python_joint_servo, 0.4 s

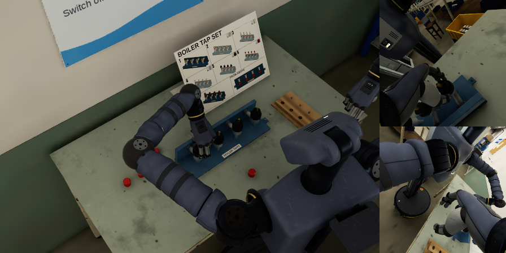R joints 148 96 -109 125 -32 109 124, 230 -330 1092, 0 0 -100, -34 94 0, 53, tips 15 13 124, 24 81 125, 6 81 125, -10 40 66, -22 39 60. L joints 98 31 -104 91 128 -99 -121, 434 142 910, 0 0 -100, 100 2 0, 34, tips 16 -21 124, 24 -71 125, 6 -69 125, -10 -43 56, -22 -42 51. Torso joints 621. Base. Camera -253 512 2139, 53 -25 -81, -43 -90 0
right.servo_j([2.586, 1.681, -1.897, 2.177, -0.559, 1.897, 2.159])
right.gripper.move(0.053)
right.move_thumb(0.015, 0.013, 0.124)
right.move_index(0.024, 0.081, 0.125)
right.move_middle(0.006, 0.081, 0.125)
right.move_ring(-0.010, 0.040, 0.066)
right.move_little(-0.022, 0.039, 0.060)
left.servo_j([1.704, 0.545, -1.813, 1.584, 2.235, -1.734, -2.115])
left.gripper.move(0.034)
left.move_thumb(0.016, -0.021, 0.124)
left.move_index(0.024, -0.071, 0.125)
left.move_middle(0.006, -0.069, 0.125)
left.move_ring(-0.010, -0.043, 0.056)
left.move_little(-0.022, -0.042, 0.051)
torso.move(0.621)
base.move(0.000, 0.000, 0.000)

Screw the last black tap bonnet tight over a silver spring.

right.servo_j([2.585, 1.679, -1.899, 2.176, -0.560, 1.894, 2.158])
right.gripper.move(0.054)
right.move_little(-0.021, 0.039, 0.060)
left.servo_j([1.764, 0.424, -1.893, 1.621, 2.101, -1.865, -2.546])
left.gripper.move(0.019)
left.move_thumb(0.018, -0.048, 0.117)
left.move_index(0.022, -0.056, 0.121)
left.move_middle(0.006, -0.060, 0.122)
left.move_little(-0.021, -0.041, 0.051)
